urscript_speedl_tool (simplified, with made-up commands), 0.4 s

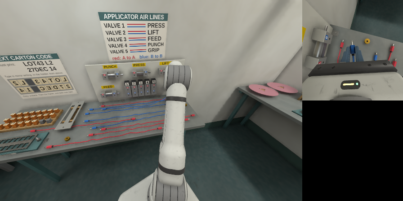R 240 468 767, 43 87 25, 52 -1 -86, 15. Base. Head -29 37. Camera 601, 0 60 80, 100 0 0

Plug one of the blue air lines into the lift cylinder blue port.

speedl(in_tool([0.029, 0.004, -0.115, 0.37, -0.01, -0.63]), a=5)
rq_move(255)
set_base([0.000, 0.000, 0.000])
set_head([0.00, 0.00])
